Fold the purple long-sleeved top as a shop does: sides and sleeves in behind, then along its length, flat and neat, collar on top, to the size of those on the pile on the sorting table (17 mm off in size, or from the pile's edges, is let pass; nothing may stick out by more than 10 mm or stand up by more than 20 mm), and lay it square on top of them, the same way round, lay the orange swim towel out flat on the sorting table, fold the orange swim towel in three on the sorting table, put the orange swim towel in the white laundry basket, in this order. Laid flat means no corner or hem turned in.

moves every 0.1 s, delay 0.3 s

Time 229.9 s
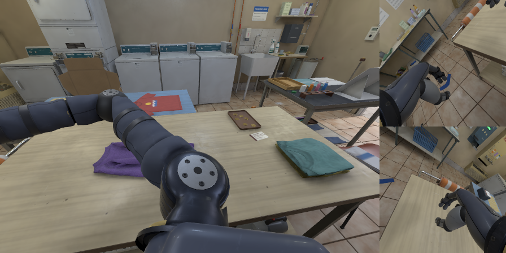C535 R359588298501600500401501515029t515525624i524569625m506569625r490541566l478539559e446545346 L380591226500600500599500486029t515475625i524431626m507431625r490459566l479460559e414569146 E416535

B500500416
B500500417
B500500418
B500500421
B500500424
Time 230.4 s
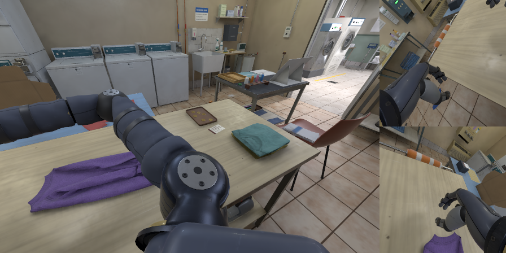C535 R359588299501600500401501515029t515525624i524569625m506569625r490541566l478539559e446546346 L380591226500600500599500486029t515475625i524431626m507431625r490459566l479460559e414568146 E416535

B500500429
B500500434
B500500441
B500500448
R500499499 L500500499 B500500455
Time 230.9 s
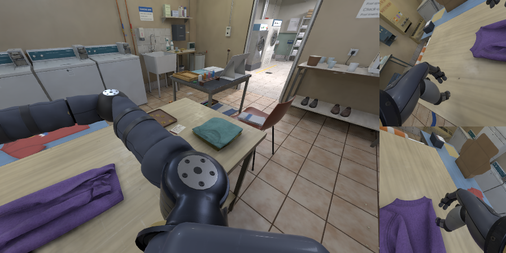C535 R359588299501600500401501515029t515525624i524569625m506569625r490541566l478539559e449546348 L380591226500600500599500486029t515475625i524431626m507431625r490459566l479460559e412568148 E416535

B500500463
B500500472
R499500498 L500500499 B500500481
L500500498 B500500490
hold
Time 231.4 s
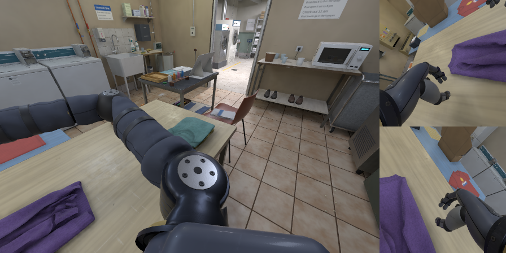C535 R359588298501600500401501515029t515525624i524569625m506569625r490541566l478539559e446545346 L380591226500600500599500486029t515475625i524431626m507431625r490459566l479460559e414568145 E416535

hold
hold
hold
E502501
E517504
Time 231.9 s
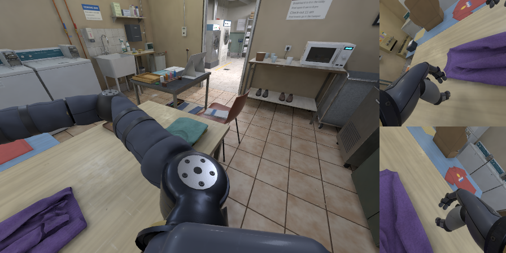C535 R359588298501600500401501515029t515525624i524569625m506569625r490541566l478539559e446546346 L380591225500600500599500486029t515475625i524431626m507431625r490459566l479460559e414569145 E416535

E543510
E577518
E608526
E633531
E648535
E652536
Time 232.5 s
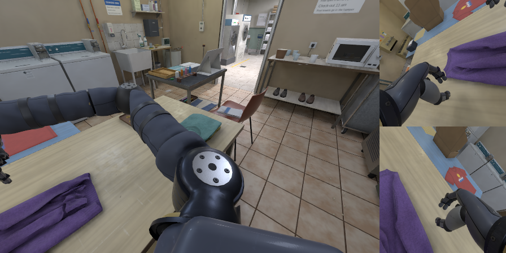C537 R370588318501600500404501529029t515525624i524569625m506569625r490541566l478539559e463545353 L380591243500600500596500472029t515475625i524431626m507431625r490459566l479460559e403568159 E424537

E645534
R501500500 E626530
E598523
E563515
hold
